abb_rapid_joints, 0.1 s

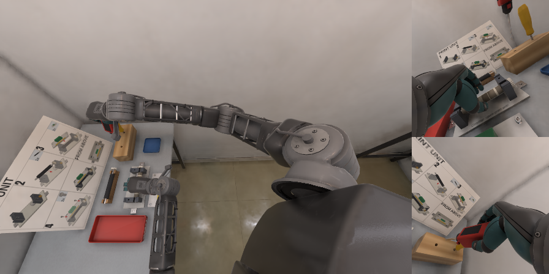R joints 43 30 -36 98 18 -68 18, 686 -192 1101, 35 -17 -92, 91 29 30, 36, tips 15 19 124, 21 72 126, 4 70 125, -13 69 121. L joints 24 -2 -63 76 -41 -81 93, 541 -49 867, 43 7 -90, -82 -39 -42, 30, tips 15 -24 125, 21 -70 125, 4 -69 125, -13 -69 122. Torso joints 445. Camera 189 -58 1591, 21 -43 -88, -90 -44 0
T_ROB_R: MoveAbsJ [43.3,29.6,-36.3,97.6,17.7,-68.3,17.9], vmax, fine, tool0;
T_ROB_R: g_MoveTo 36.4;
T_ROB_R: Set_thumb [14.9,19.4,124.3];
T_ROB_R: Set_index [20.9,71.5,125.6];
T_ROB_R: Set_middle [4.1,70.2,124.9];
T_ROB_R: Set_ring [-12.6,68.9,121.5];
T_ROB_L: MoveAbsJ [24.3,-1.8,-63.0,76.3,-41.2,-81.0,92.5], vmax, fine, tool0;
T_ROB_L: g_MoveTo 30.2;
T_ROB_L: Set_thumb [14.8,-24.1,124.5];
T_ROB_L: Set_index [20.9,-69.7,125.4];
T_ROB_L: Set_middle [3.5,-69.0,125.1];
T_ROB_L: Set_ring [-12.9,-69.5,121.6];
Set_torso [444.9];

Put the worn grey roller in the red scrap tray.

T_ROB_R: MoveAbsJ [43.4,29.6,-36.3,97.6,17.7,-68.3,17.8], vmax, fine, tool0;
T_ROB_R: g_MoveTo 21.6;
T_ROB_R: Set_thumb [15.8,47.2,116.3];
T_ROB_R: Set_index [21.0,57.4,122.0];
T_ROB_R: Set_middle [4.4,62.4,122.7];
T_ROB_R: Set_ring [-12.4,65.5,120.6];
T_ROB_L: MoveAbsJ [24.3,-2.1,-63.0,74.9,-41.4,-80.2,93.3], vmax, fine, tool0;
T_ROB_L: g_MoveTo 30.5;
T_ROB_L: Set_thumb [14.8,-24.2,124.5];
T_ROB_L: Set_ring [-13.0,-68.7,121.8];
